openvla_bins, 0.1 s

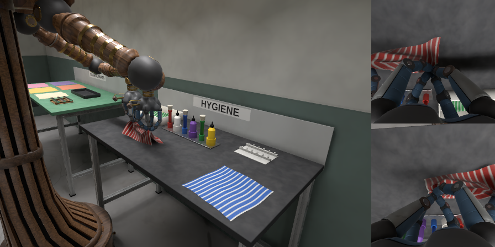R -193 28 1209, -2 94 33, 7 -33 94, 0, tips 0 8 175, 14 -1 169, 0 21 173, -13 3 175. L -305 -22 1346, -2 94 33, -100 -4 6, 0, tips 0 2 176, 15 -1 171, 5 -14 168, -7 -8 182. Base. Camera 529, 2 -94 -33

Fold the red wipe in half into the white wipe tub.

128 120 127 128 126 127 0 128 128 128 128 128 128 128 128 128 128 128 128 127 120 127 128 125 127 0 128 128 128 128 128 128 128 128 128 128 128 128 128 128 128
